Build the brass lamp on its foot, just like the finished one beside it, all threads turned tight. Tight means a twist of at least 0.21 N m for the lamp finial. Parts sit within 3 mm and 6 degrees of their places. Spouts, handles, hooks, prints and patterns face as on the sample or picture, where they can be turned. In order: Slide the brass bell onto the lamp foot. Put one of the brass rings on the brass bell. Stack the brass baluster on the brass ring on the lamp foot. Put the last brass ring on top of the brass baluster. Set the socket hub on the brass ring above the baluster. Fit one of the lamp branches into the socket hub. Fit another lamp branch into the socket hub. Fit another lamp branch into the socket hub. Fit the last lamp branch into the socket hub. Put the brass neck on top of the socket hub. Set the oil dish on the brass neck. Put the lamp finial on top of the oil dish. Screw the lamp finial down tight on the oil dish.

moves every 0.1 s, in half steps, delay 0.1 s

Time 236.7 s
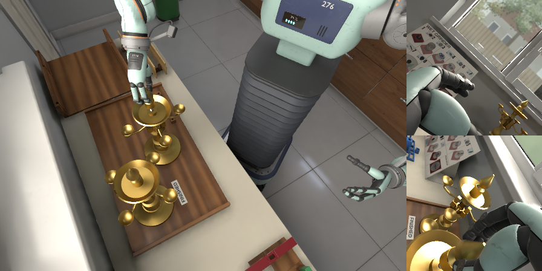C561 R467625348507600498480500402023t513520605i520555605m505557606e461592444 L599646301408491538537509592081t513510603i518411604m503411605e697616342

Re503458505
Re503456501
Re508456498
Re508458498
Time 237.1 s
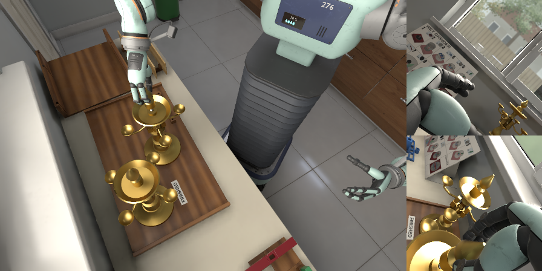C561 R467625348507600498480500402023t513520605i520555605m505557606e461584445 L599646301408491538537509592081t513510603i518411604m503411605e697616342

hold
hold
hold
hold
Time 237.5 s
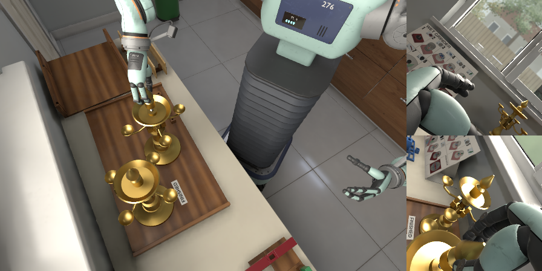C561 R467625348507600498480500402023t513520605i520555605m505557606e462578445 L599646301408491538537509592081t513510603i518411604m503411605e697616342

hold
R501500502
R501504502
R499506503
R499506503
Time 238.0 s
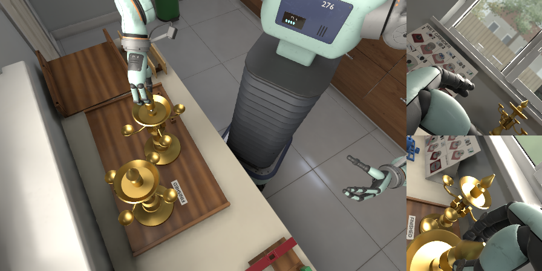C561 R467626348507600498480500402023t513520604i520555605m505557606e462579445 L599646301408491538537509592081t513510603i518411604m503411605e697616342

R501504502
R502504503
hold
hold
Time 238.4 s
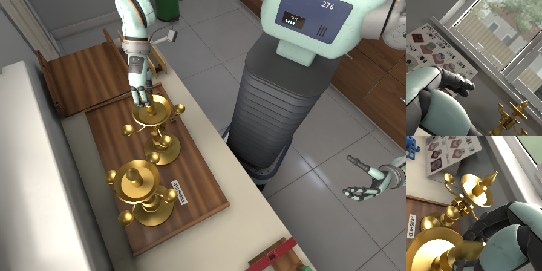C561 R467628348507600498480500402023t513520605i520555605m505557606e462580445 L599646301408491538537509592081t513510603i518411604m503411605e697616342

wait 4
Rt502514496i498494498m500492497
hold
hold
R504500502501500502500
